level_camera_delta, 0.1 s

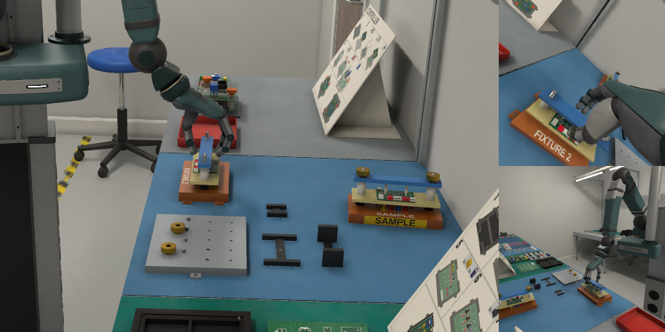R -65 596 1635, 3 100 3, 100 -3 1, 38, tips 14 20 124, 24 72 125, 6 73 125. Base. Camera 679, 1 36 93, 100 -4 0

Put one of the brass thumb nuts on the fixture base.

R500491500500500500500t501500500i500501500m500501500 B500500500
